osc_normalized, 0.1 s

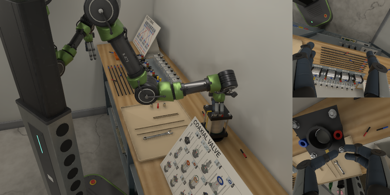R 459 -552 1045, -1 0 -100, -77 -64 1, 12, tips 0 -15 130, 12 14 131, -12 15 131. L 414 319 1136, 0 0 -100, 42 91 0, 126, tips 0 75 145, 12 -74 147, -12 -74 147. Base. Camera -518 -900 1780, 65 52 -55, 63 -78 1

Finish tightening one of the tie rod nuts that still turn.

[-0.001, 0.003, -0.024, 0.002, 0.000, -0.009, 0.80, 0.000, 0.000, 0.000, 0.000, 0.000, 0.000, 0.000, 0.000, 0.000, 0.000, 0.000, 0.000, 0.000, 0.000, 0.000, -1.00, 0.000, 0.000, 0.000, 0.000, 0.000, 0.000, 0.000, 0.000, 0.000, 0.000, 0.000, 0.000]
